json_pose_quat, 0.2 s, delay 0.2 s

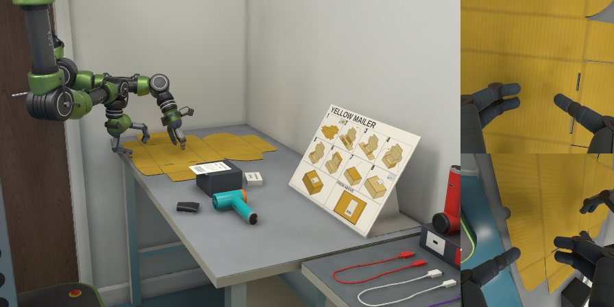R 407 30 853, 58 -4 -82, 81 -6 58, 46, tips 0 -32 130, 12 31 131, -12 31 130. L 567 24 840, 26 5 -96, -5 -100 -6, 46, tips 0 32 130, 12 -31 131, -12 -31 131. Base. Camera -80 -1746 1429, 41 86 -31, 90 -43 0
{"right": {"position": [0.407, 0.030, 0.853], "rotation": [0.222, 0.698, 0.649, 0.206], "gripper": 0.046, "thumb": [0.000, -0.032, 0.130], "index": [0.012, 0.031, 0.131], "middle": [-0.012, 0.031, 0.130]}, "left": {"position": [0.567, 0.024, 0.840], "rotation": [0.029, -0.990, 0.030, -0.133], "gripper": 0.046, "thumb": [0.000, 0.032, 0.130], "index": [0.012, -0.031, 0.131], "middle": [-0.012, -0.031, 0.131]}, "base": [0.000, 0.000, 0.000]}

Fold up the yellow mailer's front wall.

{"right": {"position": [0.407, 0.030, 0.831], "index": [0.012, 0.031, 0.130], "middle": [-0.012, 0.031, 0.131]}, "left": {"position": [0.567, 0.025, 0.811], "gripper": 0.047}}
